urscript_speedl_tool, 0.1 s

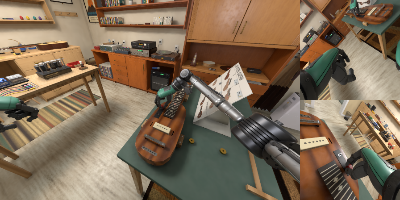R 73 398 453, -5 100 1, -100 -5 -1, 7, tips 15 33 123, 24 52 124, 6 60 125, -10 43 56, -22 42 51. L -450 287 230, 0 100 0, -68 0 -73, 13, tips 17 -27 106, 17 -67 108, 6 -43 74, -10 -40 66, -21 -39 59. Base. Head 0 30. Camera 1293, 0 61 79, 100 0 0

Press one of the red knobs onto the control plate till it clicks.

speedl(in_tool([0.001, -0.002, 0.020, 0.00, 0.00, 0.00]), a=5) # right
rq_move(255) # right
set_thumb([0.000, 0.000, 0.000]) # right
set_index([0.000, 0.000, 0.000]) # right
set_middle([0.000, 0.000, 0.000]) # right
set_ring([0.000, 0.000, 0.000]) # right
set_little([0.000, 0.000, 0.000]) # right
speedl(in_tool([0.000, 0.000, 0.000, 0.00, 0.00, 0.00]), a=5) # left
rq_move(220) # left
set_thumb([0.000, 0.000, 0.000]) # left
set_index([0.000, 0.000, 0.000]) # left
set_middle([0.000, 0.000, 0.000]) # left
set_ring([0.000, 0.000, 0.000]) # left
set_little([0.000, 0.000, 0.000]) # left
set_base([0.000, 0.000, 0.00])
set_head([0.00, 0.00])
